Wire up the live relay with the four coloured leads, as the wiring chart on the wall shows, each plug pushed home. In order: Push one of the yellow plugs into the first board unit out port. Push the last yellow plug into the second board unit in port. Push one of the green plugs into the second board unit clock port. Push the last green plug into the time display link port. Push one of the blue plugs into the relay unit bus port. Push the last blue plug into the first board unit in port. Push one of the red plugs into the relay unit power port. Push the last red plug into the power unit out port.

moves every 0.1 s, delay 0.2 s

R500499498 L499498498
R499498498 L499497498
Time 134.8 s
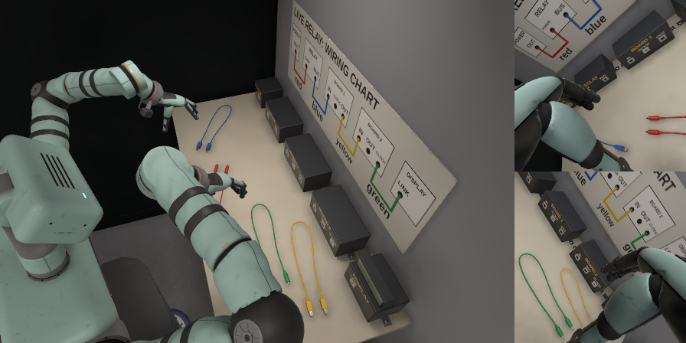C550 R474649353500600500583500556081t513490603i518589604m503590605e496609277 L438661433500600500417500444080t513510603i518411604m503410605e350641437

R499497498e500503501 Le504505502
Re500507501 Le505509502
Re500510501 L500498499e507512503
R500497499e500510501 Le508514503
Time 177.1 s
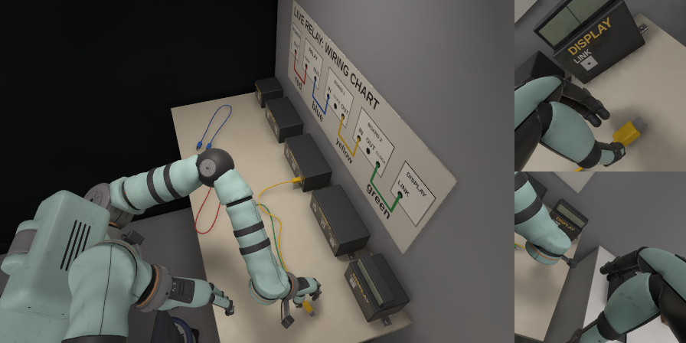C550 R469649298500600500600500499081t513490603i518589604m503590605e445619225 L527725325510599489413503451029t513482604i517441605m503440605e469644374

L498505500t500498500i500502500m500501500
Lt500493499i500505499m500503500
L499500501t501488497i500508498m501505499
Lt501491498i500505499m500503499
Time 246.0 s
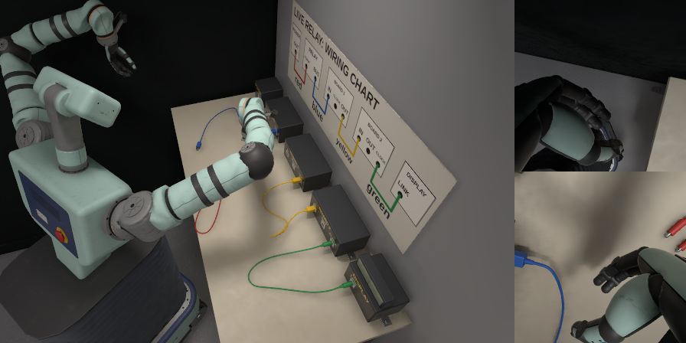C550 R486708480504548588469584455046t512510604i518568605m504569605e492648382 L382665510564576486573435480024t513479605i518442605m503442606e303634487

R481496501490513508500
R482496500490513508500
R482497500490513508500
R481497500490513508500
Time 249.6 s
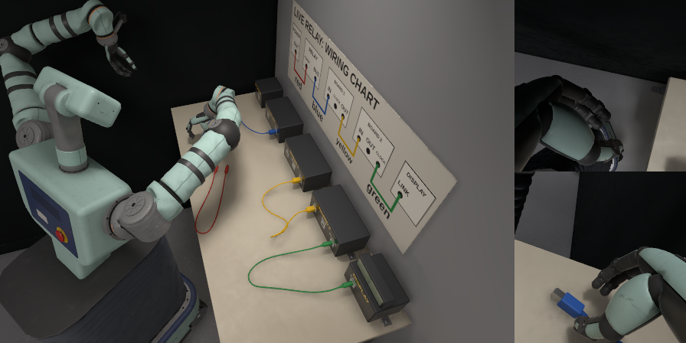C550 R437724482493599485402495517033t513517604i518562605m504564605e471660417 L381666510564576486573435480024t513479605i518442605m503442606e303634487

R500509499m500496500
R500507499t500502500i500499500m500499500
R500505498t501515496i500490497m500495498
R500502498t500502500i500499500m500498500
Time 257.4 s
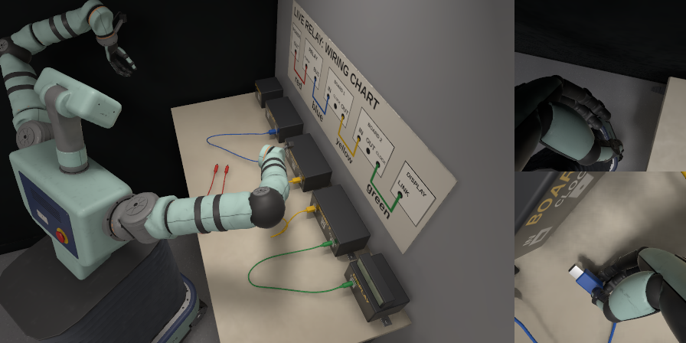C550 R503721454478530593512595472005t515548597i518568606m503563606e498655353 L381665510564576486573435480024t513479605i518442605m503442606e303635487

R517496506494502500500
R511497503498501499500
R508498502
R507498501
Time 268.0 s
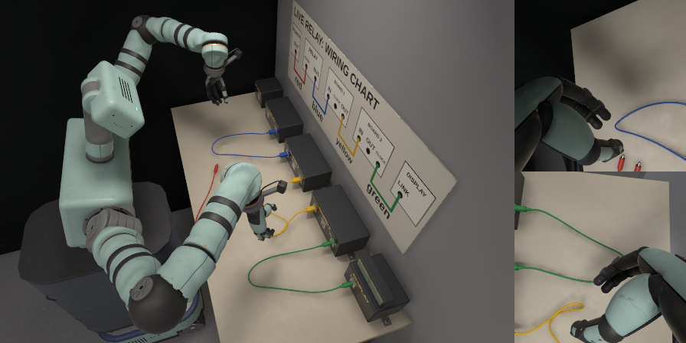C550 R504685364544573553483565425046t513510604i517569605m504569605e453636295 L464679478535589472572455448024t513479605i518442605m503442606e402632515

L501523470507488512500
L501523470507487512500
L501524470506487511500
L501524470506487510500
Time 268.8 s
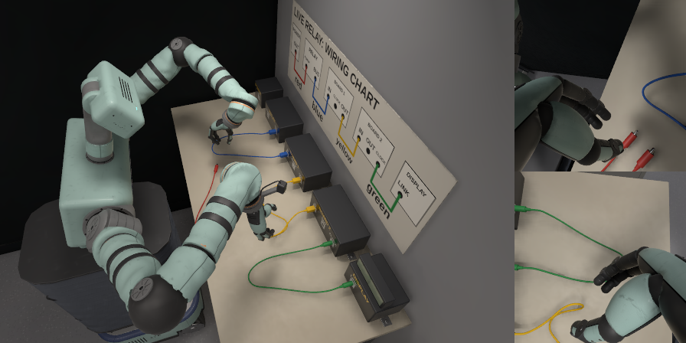C550 R504685364544573553483565426046t513510604i517569605m504569605e453636295 L465702451505600501597495477024t513479605i518442605m503442606e433639494

L499528490502496503500
L499522498
L499511501
hold
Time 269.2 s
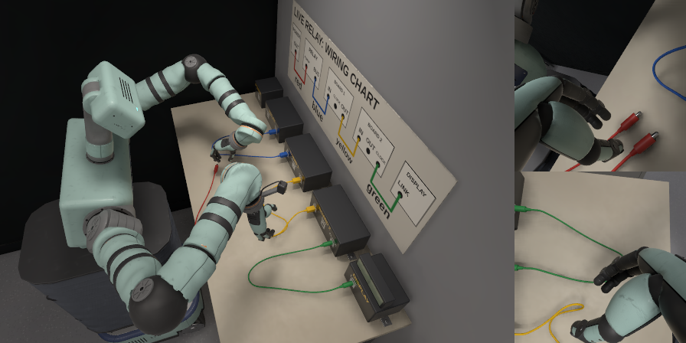C550 R504685363544573553483565426046t513510604i517569605m504569605e453636295 L466715445496600507599505487024t513479605i518442605m503442606e443650486

hold
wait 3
L499499501
hold
hold
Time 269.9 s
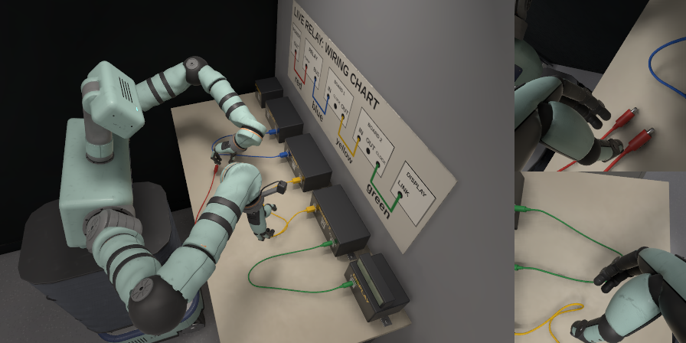C550 R504685364544573553483565426046t513510604i517569605m504569605e453636295 L466717445497600507599504487024t513479605i518442605m503442606e443652486

L498510500500499500500e503505497
L498521500
L499523501
L499520500
L498517500
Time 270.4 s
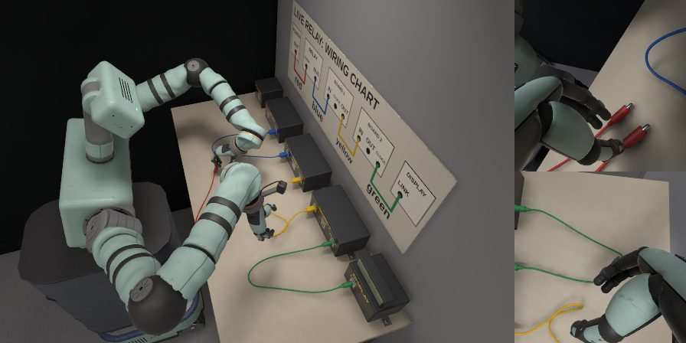C550 R504685363544573553483565426046t513510604i517569605m504569605e453637295 L466722445496600507599504488024t513479605i518442605m503442606e444654486

L498513501
L498506501
L499501500
hold
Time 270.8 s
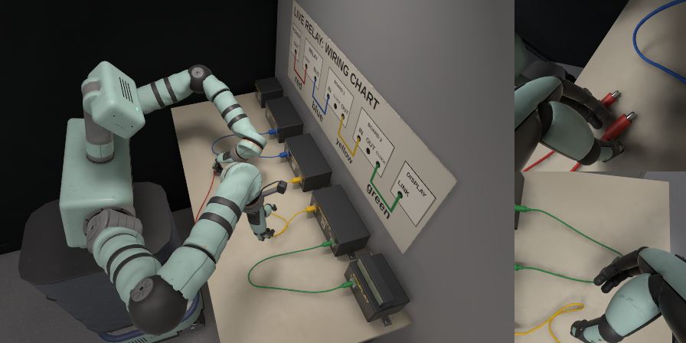C550 R504685364544573553483565426046t513510604i517569605m504569605e453637295 L466730445496600507599505488024t513479605i518442605m503442606e446659485

hold
Lt500498500i500502500m501504500
L498500501t500496500i500504500m501506500
Lm500506500
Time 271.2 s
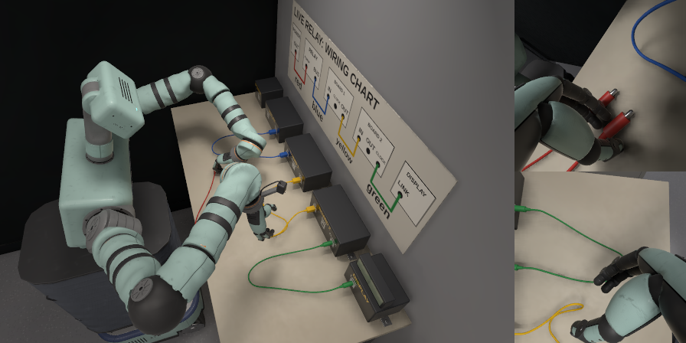C550 R504685363544572553483565426046t513510604i517569605m504569605e453636295 L466730445497600507599504488023t513478604i518443605m503442606e446660485

Lt500495500i500504500m500506500
Lt500495500i500504500m500506500
L498500501t500495500i500504500m500506500
Lt499494499i500504500m500506499
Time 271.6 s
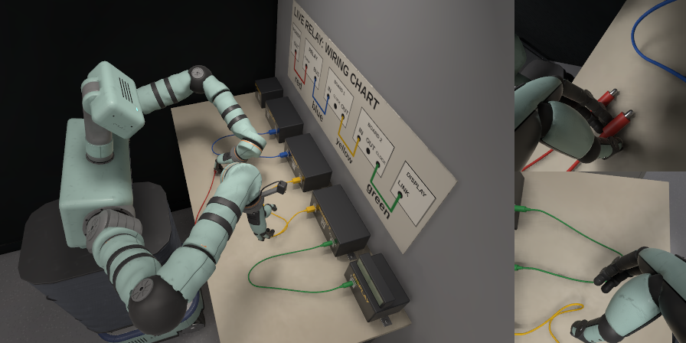C550 R504685363544573553483565426046t513510604i517569605m504569605e453636295 L466730445497600507599504488015t513476605i518447605m503450606e446659486

Lt499494499i500505500m500506499
Lt500499500m500501500
Lt500495499i499502499m500501499
Lt501488496i499505497m500503498
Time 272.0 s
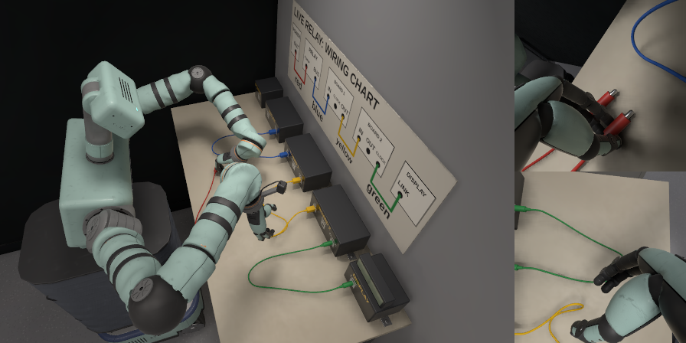C550 R504685364544572553483565426046t513510604i517569605m504569605e453636295 L466730445497600507599504488008t513474605i518451606m503455606e446659486

Lt501482494i499508496m500505497
Li499509496m500506497
hold
hold
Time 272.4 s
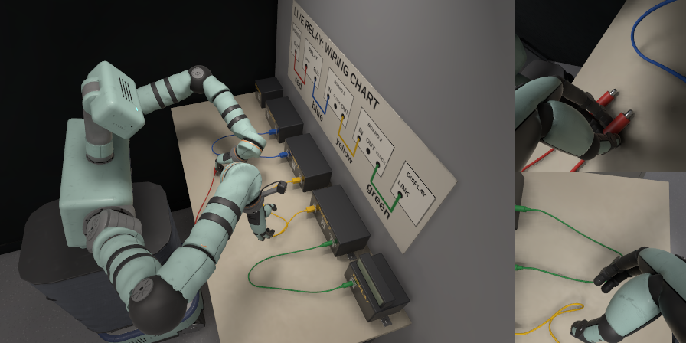C550 R504685363544573553483565426046t513510604i517569605m504569605e453637295 L466730445497600507599504488006t513472604i518451605m503455605e446660485

L498486500
L498472500
L498464500
L499460502
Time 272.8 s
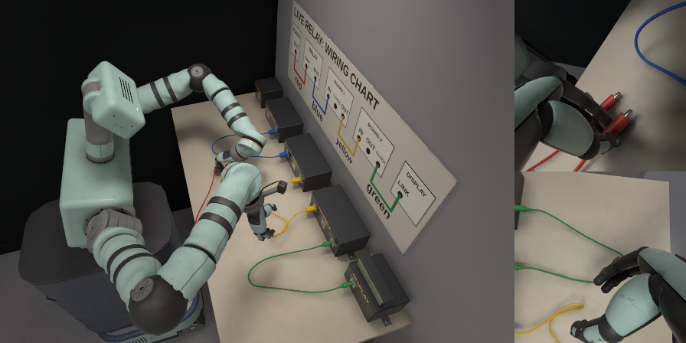C550 R504685364544573553483565426046t513510604i517569605m504569605e453637295 L466726445497600507599504488006t513472604i517451605m503455605e445658486

L500459506500502500500
L500461512499506499500
L502473521498511498500
L503485530498516497500
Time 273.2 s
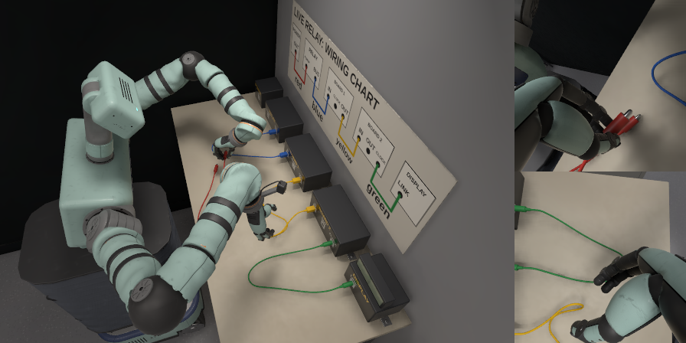C550 R504685363544572553483565426046t513510604i517569605m504569605e453637295 L466709446498600506599503485006t513472604i517451605m503455605e442647486

L504493534497518496500
L504498536497518496500
L504500536498519496500
L504500535498519496500
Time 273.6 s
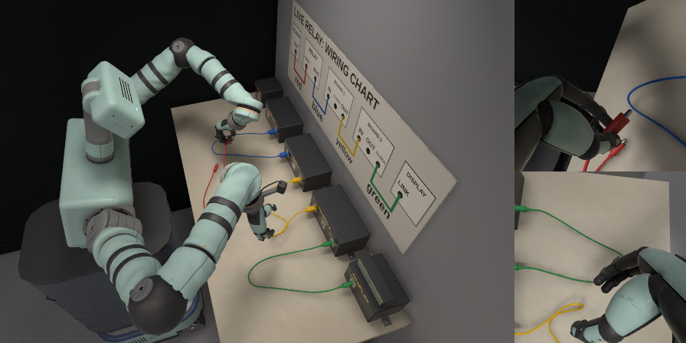C550 R504685364544572553483565426046t513510604i517569605m504569605e453636295 L468704459504600501593497462006t513472604i517451605m503455605e435638490

L504500535498518496500
L504500536498518496500
L505500536497519496500
L505500536497519495500
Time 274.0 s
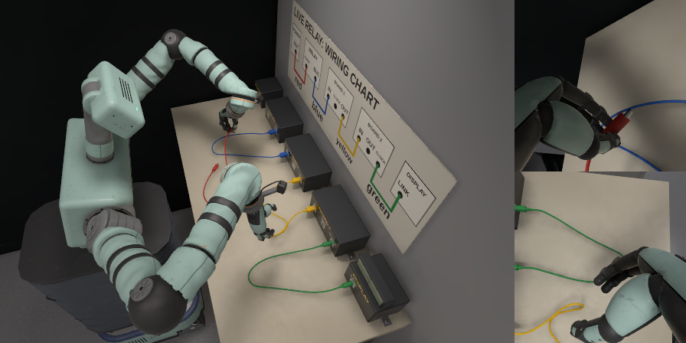C550 R504685364544572553483565426046t513510604i517569605m504569605e453637295 L471704475509599496578490438006t513472604i517451605m503455605e428635498

L504500535498518495500
L504500535498518496500
L505501535497518496500
L506504535497518495500
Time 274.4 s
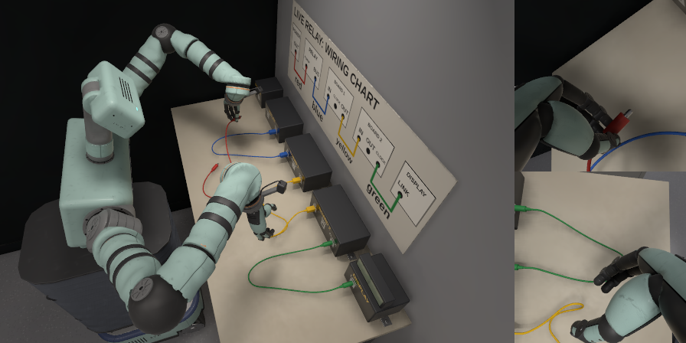C550 R504685364544572553483565426046t513510604i517569605m504569605e453637295 L474704490513598488557482420006t513472604i517451605m503455605e419634506

L506514532498517495500
L507526528498514496500
L507536518499508498500
L507538507
